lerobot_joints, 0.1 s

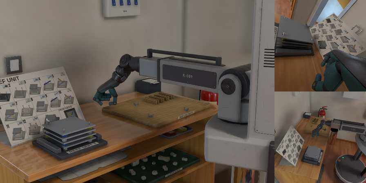R joints 19 90 94 27 -63 -49, 708 -132 118, 0 -1 -100, 92 39 -1, 11, tips 17 27 104, 17 69 106, 7 36 86, -8 31 78, -18 32 70. Torso joints 684. Base. Camera -170 1301 627, 43 -87 -25, -90 -44 -1
{"j1.pos": 19.2, "j2.pos": 90.3, "j3.pos": 94.1, "j4.pos": 26.8, "j5.pos": -63.0, "j6.pos": -48.8, "grip.pos": 11, "thumb_x.pos": 17.4, "thumb_y.pos": 26.6, "thumb_z.pos": 103.9, "index_x.pos": 17.3, "index_y.pos": 68.7, "index_z.pos": 105.5, "middle_x.pos": 6.6, "middle_y.pos": 35.9, "middle_z.pos": 86.0, "ring_x.pos": -8.3, "ring_y.pos": 31.3, "ring_z.pos": 78.0, "little_x.pos": -18.3, "little_y.pos": 31.9, "little_z.pos": 70.4, "t1.pos": 683.6, "forward.pos": 0.0, "left.pos": 0.0, "turn_left.pos": 0.0}

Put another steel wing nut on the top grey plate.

{"j1.pos": 22.7, "j2.pos": 89.2, "j3.pos": 74.6, "j4.pos": 23.7, "j5.pos": -59.0, "j6.pos": -42.8, "grip.pos": 11, "thumb_x.pos": 17.8, "thumb_y.pos": 26.3, "thumb_z.pos": 104.3, "index_x.pos": 18.0, "index_y.pos": 68.3, "index_z.pos": 105.5, "middle_x.pos": 6.6, "middle_y.pos": 36.1, "middle_z.pos": 85.6, "ring_x.pos": -8.3, "ring_y.pos": 31.2, "ring_z.pos": 77.6, "little_x.pos": -18.1, "little_y.pos": 32.1, "little_z.pos": 70.8, "t1.pos": 683.6, "forward.pos": 0.0, "left.pos": 0.0, "turn_left.pos": 0.0}
